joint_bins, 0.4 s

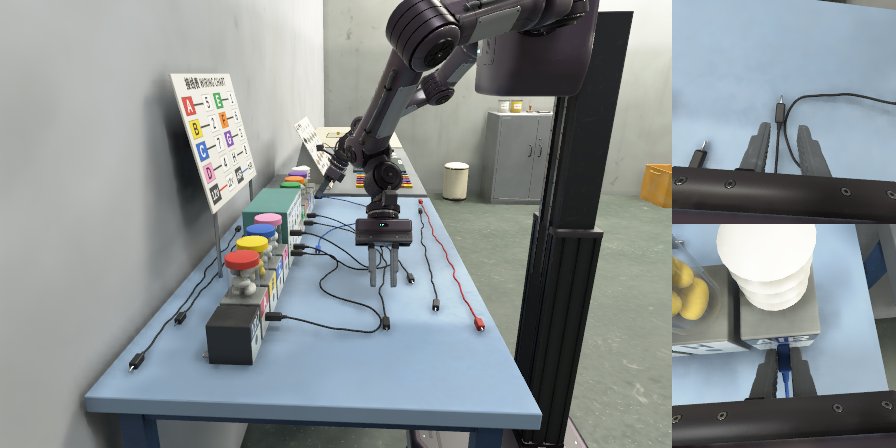R joints 25 50 -42 55 -30 -10 -118, 574 -474 44, 53 1 -85, 1 -100 0, 13. L joints 77 33 -130 92 -75 -27 70, 367 336 78, -1 54 -84, 100 2 0, 28. Torso joints 914. Base. Camera 406 1150 462, 6 -95 -31, -100 -6 0

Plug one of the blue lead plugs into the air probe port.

122 133 129 137 130 127 131 0 128 128 128 129 128 127 129 65 128 128 128 128
